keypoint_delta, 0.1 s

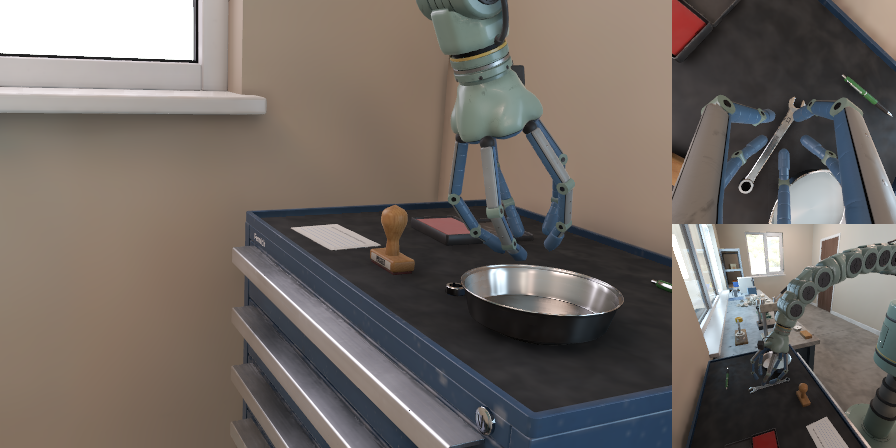R 225 195 794, 36 92 16, 12 12 -98, 46, tips 0 -29 192, 28 -9 192, 17 23 191, -17 23 191, -28 -9 192. Camera 250, 1 23 97, 100 -4 0

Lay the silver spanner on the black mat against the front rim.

R504521498500499504501501495t500500500i500500500m501500500r499501500l500500500
